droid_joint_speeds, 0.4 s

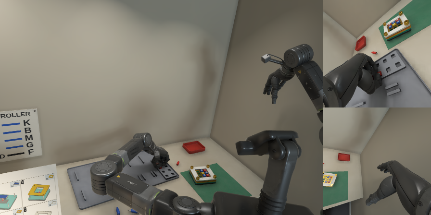R joints 148 8 -78 42 -94 106 -145, 545 -85 1293, 0 0 -100, 100 -1 0, 96, tips 15 -12 123, 21 106 124, 4 106 125, -13 107 122, -28 104 102. L joints 89 68 -78 88 108 -56 -36, 564 346 819, 4 -5 -100, -67 74 -7, 1, tips 18 -35 106, 19 -59 108, 6 -43 74, -10 -40 66, -21 -39 59. Torso joints 163. Base. Camera -459 280 1599, 92 8 -39, 14 -99 10

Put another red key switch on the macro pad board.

[0.00, 0.00, 0.00, 0.00, 0.00, 0.00, 0.00, 0.00, 0.000, 0.000, 0.000, 0.000, 0.000, 0.000, 0.000, 0.000, 0.000, 0.000, 0.000, 0.000, 0.000, 0.000, 0.000, -0.02, 0.00, 0.00, -0.01, 0.00, 0.02, -0.01, 1.00, 0.000, -0.003, 0.002, 0.000, 0.007, 0.000, 0.000, 0.000, 0.000, 0.000, 0.000, 0.000, 0.000, 0.000, 0.000, 0.000, 0.000, 0.000, 0.000]
